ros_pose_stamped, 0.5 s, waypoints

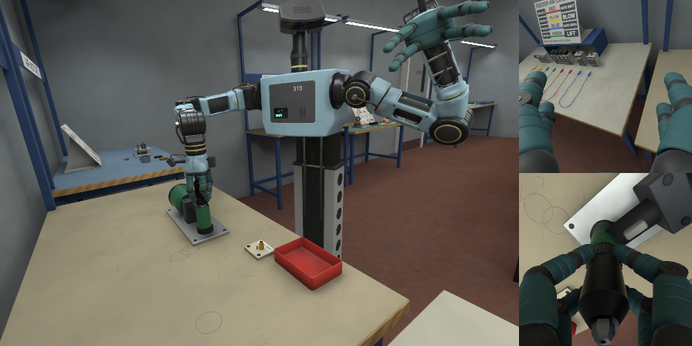R 503 -83 128, 0 0 -100, -82 -58 0, 15, tips 19 -17 130, 19 15 130, -19 6 130, -19 -9 130. L 375 455 482, 92 22 -34, 11 -95 -30, 112, tips 19 66 131, 19 -66 131, -19 -66 131, -19 66 131. Base. Camera 948 522 399, -74 -62 -27, -63 78 -6
right_pose: {position: {x: 0.5027, y: -0.0832, z: 0.1278}, orientation: {x: -0.888, y: 0.459, z: 0.002, w: 0.001}}
right_gripper: {position: 0.0154}
right_thumb: {thumb_x: 0.0195, thumb_y: -0.0165, thumb_z: 0.1301}
right_index: {index_x: 0.0186, index_y: 0.0151, index_z: 0.1301}
right_middle: {middle_x: -0.0186, middle_y: 0.0061, middle_z: 0.1296}
right_ring: {ring_x: -0.0186, ring_y: -0.0088, ring_z: 0.1295}
left_pose: {position: {x: 0.3752, y: 0.4555, z: 0.4817}, orientation: {x: -0.818, y: 0.036, z: -0.553, w: 0.156}}
left_gripper: {position: 0.1117}
left_thumb: {thumb_x: 0.0186, thumb_y: 0.0661, thumb_z: 0.1310}
left_index: {index_x: 0.0186, index_y: -0.0661, index_z: 0.1310}
left_middle: {middle_x: -0.0186, middle_y: -0.0661, middle_z: 0.1310}
left_ring: {ring_x: -0.0186, ring_y: 0.0661, ring_z: 0.1310}
base: {forward: 0.0000, left: 0.0000, turn_left: 0.000}

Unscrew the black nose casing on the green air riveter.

right_pose: {position: {x: 0.5041, y: -0.0853, z: 0.1283}, orientation: {x: -0.880, y: 0.476, z: 0.003, w: 0.000}}
right_gripper: {position: 0.0190}
right_thumb: {thumb_x: 0.0195, thumb_y: -0.0188, thumb_z: 0.1301}
right_index: {index_x: 0.0186, index_y: 0.0175, index_z: 0.1302}
right_middle: {middle_x: -0.0186, middle_y: 0.0083, middle_z: 0.1298}
right_ring: {ring_x: -0.0186, ring_y: -0.0110, ring_z: 0.1296}
left_pose: {position: {x: 0.3753, y: 0.4554, z: 0.4818}, orientation: {x: -0.817, y: 0.036, z: -0.553, w: 0.157}}
base: {forward: -0.0001, left: 0.0002, turn_left: 0.001}
